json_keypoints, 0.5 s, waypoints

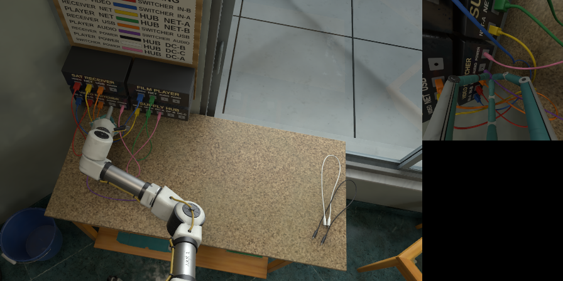R 753 171 191, 72 18 -68, -70 27 -67, 7, tips 0 -15 199, 7 2 199, -7 1 199. Base. Camera 99 -202 1419, 45 -3 -89, 11 -99 8
{"arm": {"points": [666.6, 149.5, 272.1, 761.7, 167.3, 199.9, 743.3, 174.4, 182.2], "thumb": [0.0, -15.0, 199.5], "index": [6.9, 1.5, 198.9], "middle": [-6.8, 1.2, 198.9]}, "base": [0.0, 0.0, 0.000]}

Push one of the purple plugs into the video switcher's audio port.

{"arm": {"points": [673.6, 150.8, 271.3, 766.2, 168.9, 196.2, 749.8, 175.0, 181.1], "thumb": [0.0, -14.3, 199.4], "index": [-4.0, 0.0, 195.4], "middle": [4.0, -0.3, 195.4]}, "base": [0.1, -0.1, 0.000]}
